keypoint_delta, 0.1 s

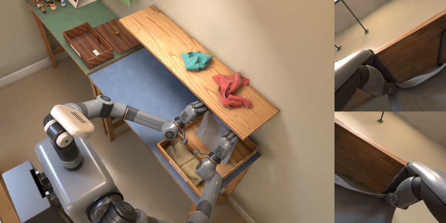R 364 1143 685, 69 9 72, 10 -99 3, 0, tips 15 39 123, 24 48 124, 6 48 125, -13 47 121. L 252 1147 817, 87 9 48, -6 99 -8, 0, tips 13 -37 124, 24 -49 125, 6 -51 125, -13 -47 121. Base. Camera 2259, 4 82 57, 100 -5 0

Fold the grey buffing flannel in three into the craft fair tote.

R489501492500498500500498500t506532484i498481490m500490493r500500500 L488499493501500499501500499t507471488i498517493m500508496r500499500 B511500500
